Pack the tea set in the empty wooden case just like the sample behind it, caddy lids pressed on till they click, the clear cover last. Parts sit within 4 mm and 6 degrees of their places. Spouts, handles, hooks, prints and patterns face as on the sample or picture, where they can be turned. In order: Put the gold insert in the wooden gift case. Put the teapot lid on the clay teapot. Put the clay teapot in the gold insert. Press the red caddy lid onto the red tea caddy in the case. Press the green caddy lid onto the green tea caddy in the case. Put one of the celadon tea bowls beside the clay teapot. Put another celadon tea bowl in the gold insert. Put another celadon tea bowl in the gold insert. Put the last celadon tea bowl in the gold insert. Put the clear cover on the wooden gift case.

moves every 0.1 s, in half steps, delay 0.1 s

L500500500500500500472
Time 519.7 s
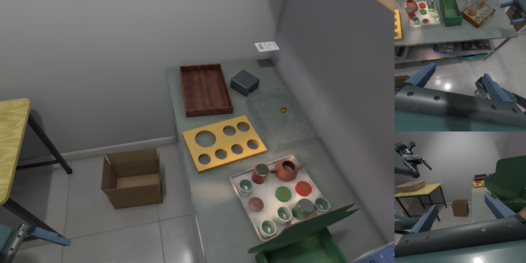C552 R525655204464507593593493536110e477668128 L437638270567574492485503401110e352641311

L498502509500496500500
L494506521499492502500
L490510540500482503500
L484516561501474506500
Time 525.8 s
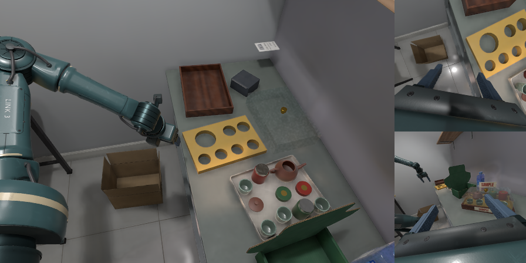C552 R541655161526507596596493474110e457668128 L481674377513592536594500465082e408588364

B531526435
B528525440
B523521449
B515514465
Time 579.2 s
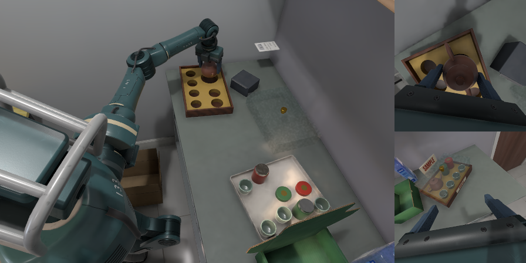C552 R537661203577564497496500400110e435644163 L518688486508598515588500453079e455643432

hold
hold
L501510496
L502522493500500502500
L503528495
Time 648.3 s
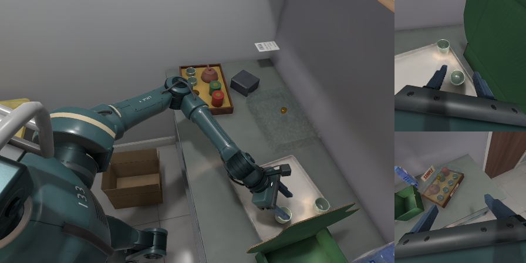C552 R528640189577564497496500400110e426623149 L572684323572565475467501406061e488640396

L511540493498502500500
L513548495
L510550498500500498500
L504542499
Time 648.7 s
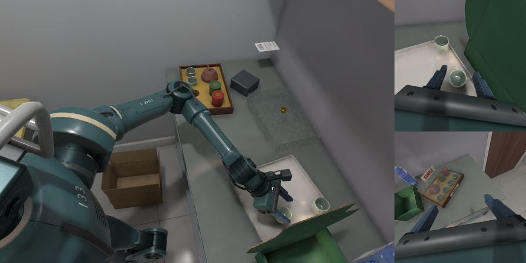C552 R528640189577564497496500400110e426623149 L575691323572565474466500406061e489643393

L500530500e501508496
L500518500
L500508500
hold
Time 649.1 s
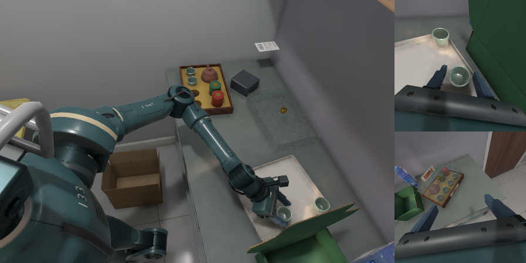C552 R528640189577564497496500400110e426623149 L575698322572564475467501406061e489646392

hold
L500498500500500500495
hold
L500500500500500500495
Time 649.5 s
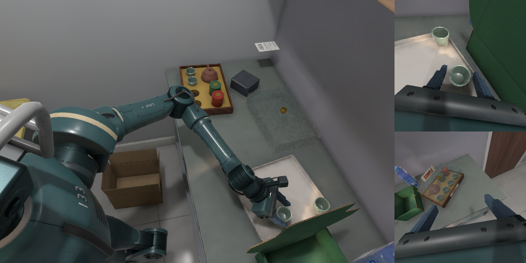C552 R528640189577564497496500400110e426623149 L575698322572564475467500406059e489646392

L500500500500500500495
L500500500500500500495
L500500500500500500495
L500500500500500500495
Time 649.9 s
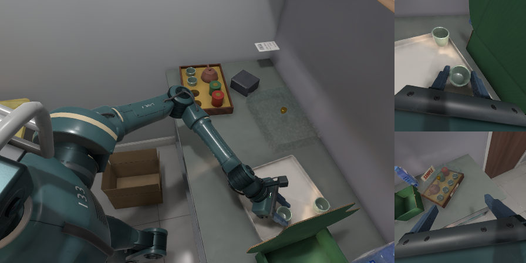C552 R528640189577564497496500400110e426623149 L575698322572564475467500406049e489646392

L500500500500500500495
hold
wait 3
L500484500
L497466505
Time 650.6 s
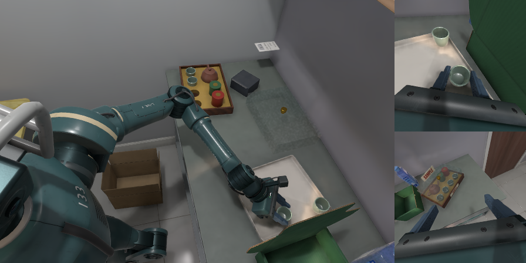C552 R528640189577564497496500400110e426623149 L575698322572564475467500406046e489646392

L489444523500494500500
L478434546500488500500
L467438569500482500500
L457448588500478500500
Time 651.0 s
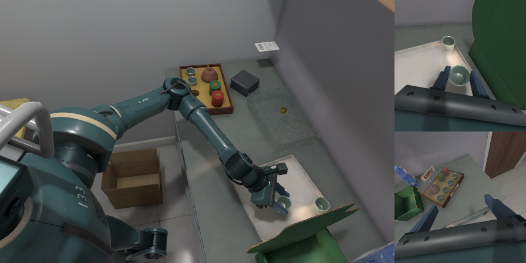C552 R528640189577564497496500400110e426623149 L572686329574564479472500404046e486642397

L455460595500476500500e437464554
L451470598500474500500
L450476602500472500500
L448482603500474502500
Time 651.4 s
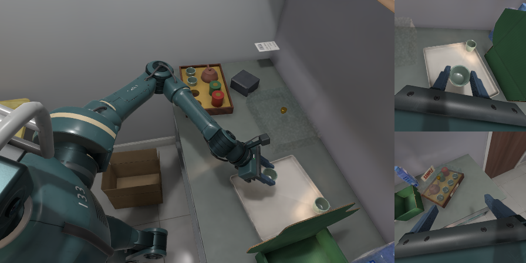C552 R528640189577564497496500400110e426623149 L561678349576564493490500400046e473635408

L450486602500474502500
L450488602500472500500
L449490605500472500500
L449494605500474500500
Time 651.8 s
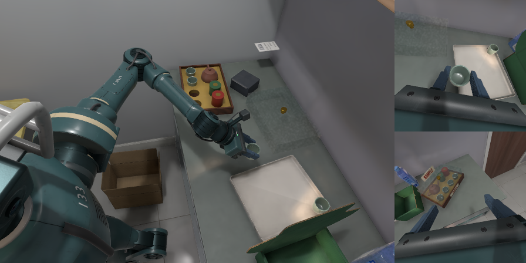C552 R528640189577564497496500400110e426623149 L550675371576564508510500400046e456629415

L448496603500474500500
L448498601500474500500
L446498603500472502500
L446500603500472502500e432472498
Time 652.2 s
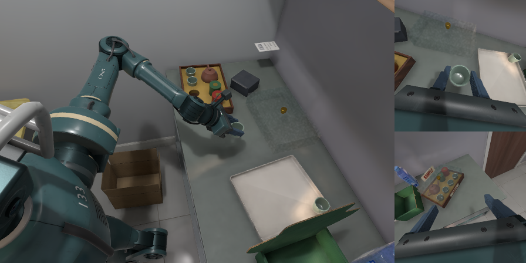C552 R528640189577564497496500400110e426623149 L539674393573564522529500404046e439621418

L448502603500474500500e433476495
L446504603500474500500
L447504605502472500500
L446508603502472501500
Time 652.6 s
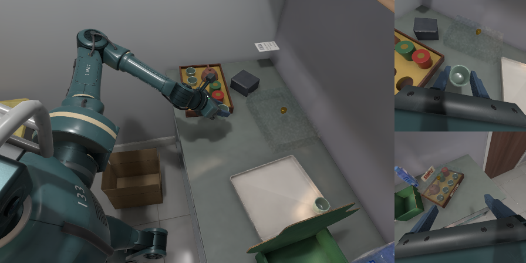C552 R528640189577564497496500400110e426623149 L527674414567564536547500412046e425615417

L446508601500472500500
L444510604500472500500
L446512601500474500500
L446516601500474500500
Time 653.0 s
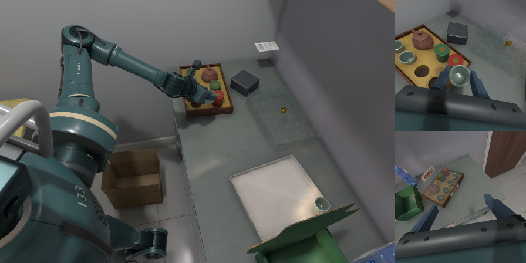C552 R528640189577564497496500400110e426623149 L516676436559564549564501423046e416611415

L447520597500474500500
L450524592500476502500
L461526571500480502500
L473528550500486500500
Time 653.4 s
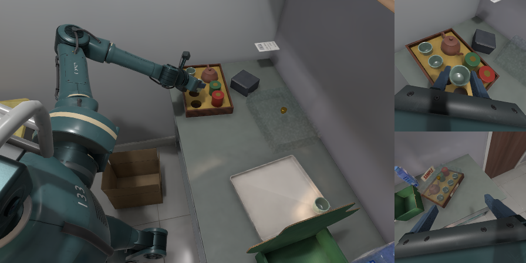C552 R528640189577564497496500400110e426623149 L504680456549564559576501435046e412610414

L487522524
L496516507
L500510500
L502506500
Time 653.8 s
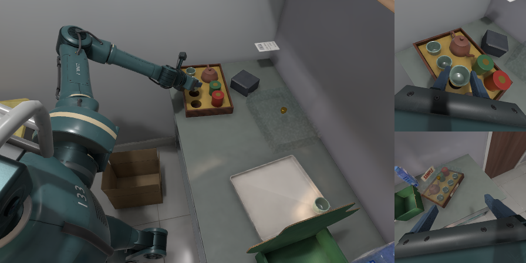C552 R528640189577564497496500400110e426623149 L502685461546564561579501439046e413611414

hold
L500502498
hold
hold
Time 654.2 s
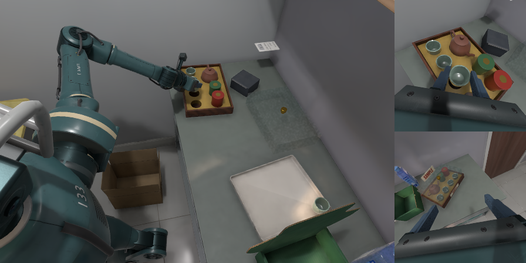C552 R528640189577564497496500400110e426623149 L502686461546564561579501439046e414612415

hold
L500510500
L500522500500498500500
L500530500
L498530500
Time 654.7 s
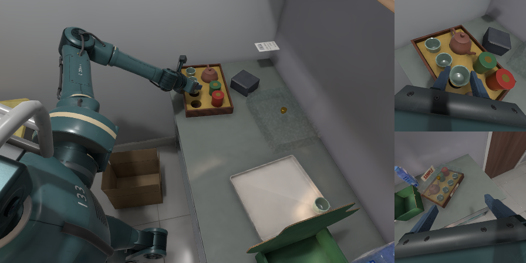C552 R528640189577564497496500400110e426623149 L502689461546564561579501439046e415613415

L498528500
L502526500
L502522500
L500516500
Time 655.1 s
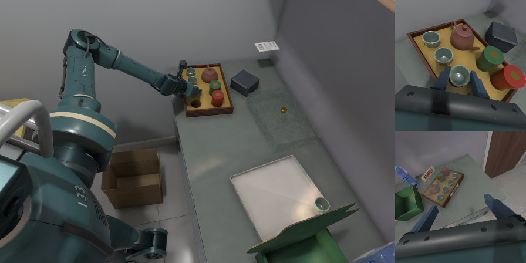C552 R528640189577564497496500400110e426623149 L502695461546564561580501439046e417615416

L500508500
hold
hold
L500500500500500500510
L500500500500500500509
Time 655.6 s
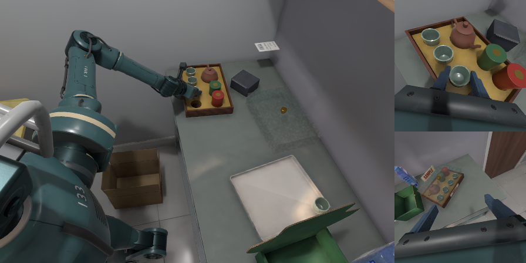C552 R528640189577564497496500400110e426623149 L502696461546564561580501439046e418616416

hold
hold
hold
hold
L498486500
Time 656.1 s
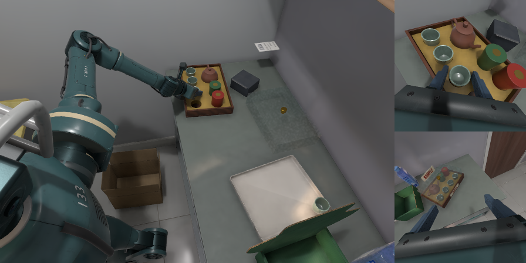C552 R528640189577564497496500400110e426623149 L502696461546564561580501439055e418616416

L500468498
L508452490500504500500
L519442477500508500500
L538440452500514502500
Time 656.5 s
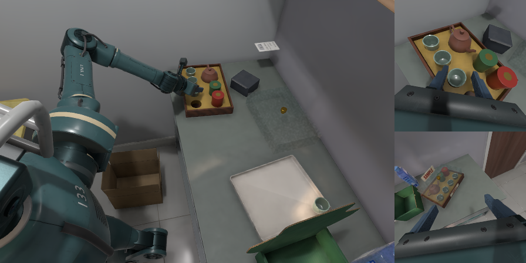C552 R528640189577564497496500400110e426623149 L503689459547564560578501438055e416614415

L555446429500520502507
L569460418500526500500
L572468413498528500500
L573476411498528500500
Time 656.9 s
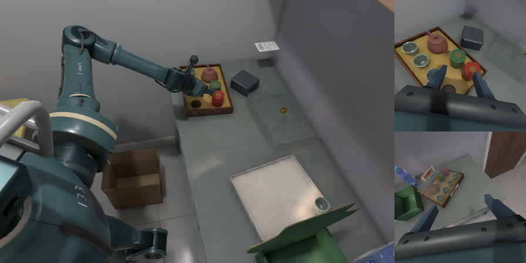C552 R528640189577564497496500400110e426623149 L515678445555565552568502426062e416612415

L573482409500528500500
L573486409500528500500
L574488406500528500500
L573490409498528500500
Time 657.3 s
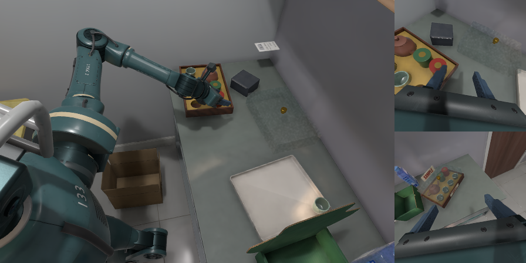C552 R528640189577564497496500400110e426623149 L531675425564565540551502414062e425614417

L574492406498528500500
L572494407500528500500
L572496407500528500500
L572498407500528500500
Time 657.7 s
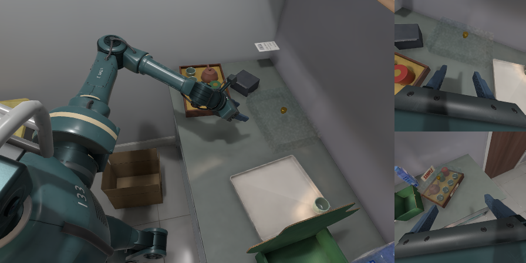C552 R528640189577564497496500400110e426623149 L547674406571566525533501406062e438620418

L572498407500528500500
L570500407500528502500
L572502407500528502500
L572504405500528500500
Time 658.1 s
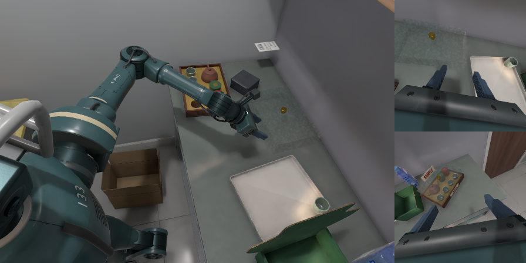C552 R528640189577564497496500400110e426623149 L562674386573567511513502401062e454627416

L570504407498528500500e577522467
L570506407498528500500e579518461
L570508407500528500500e580514454
L568510406500530500500e576516449
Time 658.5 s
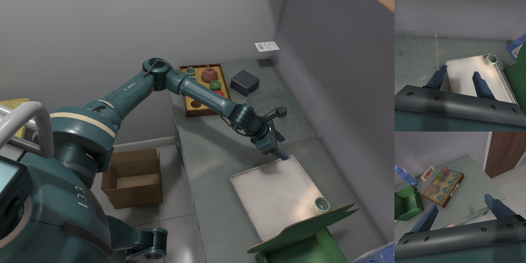C552 R528640189577564497496500400110e426623149 L578675366574568495493501400062e472633409

L569510408500528500500
L569514408500528502500
L569518408500528502500
L564520413500526500500
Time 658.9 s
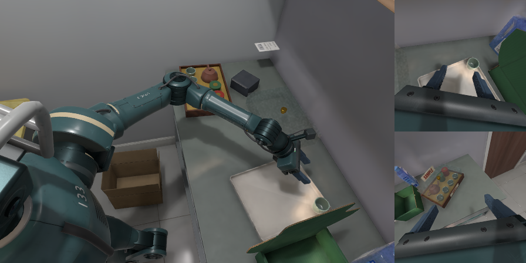C552 R528640189577564497496500400110e426623149 L593678347570568480472501404062e488636397

L554524425500522500500
L539524448500516500500
L522522472500510500500
L510516489
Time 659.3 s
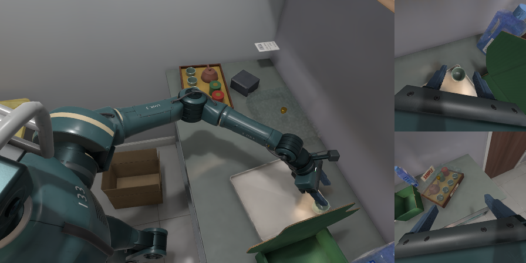C552 R528640189577564497496500400110e426623149 L603683333566569470458501409062e499639382

hold
L501502498
hold
hold
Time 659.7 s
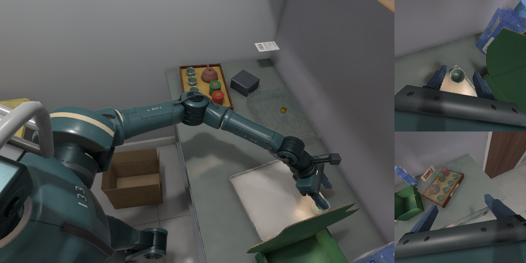C552 R528640189577564497496500400110e426623149 L604684332566569469457501410062e500640380

hold
L504508499
L509520496
L513538493
L513550495
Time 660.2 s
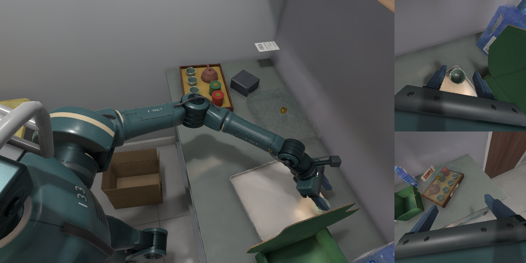C552 R528640189577564497496500400110e426623149 L605687331566569469457501410062e501641378

L509550496
L506540499
L502528500
L500520500
